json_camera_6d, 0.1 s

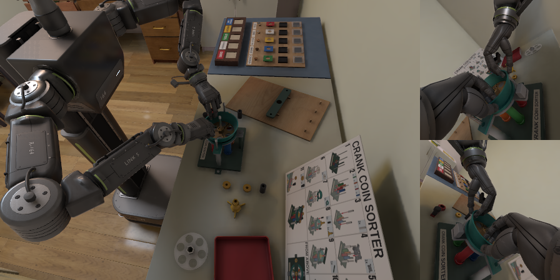R -11 -18 765, 37 37 85, 71 -70 1, 8, tips 13 27 105, 20 49 105, 5 47 105, -8 34 55, -18 33 50. L 5 -90 816, 27 78 57, -46 -42 79, 5, tips 13 -30 105, 20 -47 106, 5 -49 105, -8 -34 56, -18 -33 50. Base. Camera 1556, -10 -59 -80
{"right": {"position": [-0.011, -0.018, 0.765], "rotation": [-0.602, -0.603, 0.523, 0.710, -0.705, 0.005], "gripper": 0.008, "thumb": [0.013, 0.027, 0.105], "index": [0.020, 0.049, 0.105], "middle": [0.005, 0.047, 0.105], "ring": [-0.008, 0.034, 0.055], "little": [-0.018, 0.033, 0.050]}, "left": {"position": [0.005, -0.090, 0.816], "rotation": [-0.848, 0.472, -0.242, -0.456, -0.416, 0.787], "gripper": 0.005, "thumb": [0.013, -0.030, 0.105], "index": [0.020, -0.047, 0.106], "middle": [0.005, -0.049, 0.105], "ring": [-0.008, -0.034, 0.056], "little": [-0.018, -0.033, 0.050]}, "base": [0.000, 0.000, 0.000]}

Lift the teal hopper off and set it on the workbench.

{"right": {"position": [-0.011, -0.018, 0.765], "rotation": [-0.602, -0.603, 0.523, 0.710, -0.704, 0.005], "gripper": 0.000, "thumb": [0.012, 0.032, 0.105], "index": [0.020, 0.044, 0.105], "middle": [0.005, 0.042, 0.105], "ring": [-0.008, 0.034, 0.055], "little": [-0.017, 0.033, 0.049]}, "left": {"position": [0.005, -0.090, 0.816], "rotation": [-0.848, 0.472, -0.242, -0.456, -0.415, 0.787], "gripper": 0.000, "thumb": [0.013, -0.035, 0.105], "index": [0.020, -0.042, 0.105], "middle": [0.005, -0.044, 0.105], "ring": [-0.008, -0.034, 0.056], "little": [-0.018, -0.033, 0.050]}, "base": [0.000, 0.000, 0.000]}
